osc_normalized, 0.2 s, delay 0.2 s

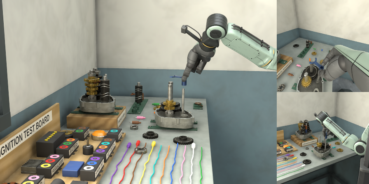R 385 420 201, 30 30 -91, 72 -70 1, 3, tips 20 42 148, 21 73 150, 8 54 76, -14 52 67. Base. Camera -805 1357 457, 84 -51 -21, -52 -85 0

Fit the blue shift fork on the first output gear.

[0.003, 0.005, -0.029, -0.022, -0.015, -0.047, 1.00, 0.000, 0.000, 0.000, 0.000, 0.000, 0.000, 0.000, 0.000, 0.000, 0.000, 0.000, 0.000, 0.000, 0.000, 0.000]
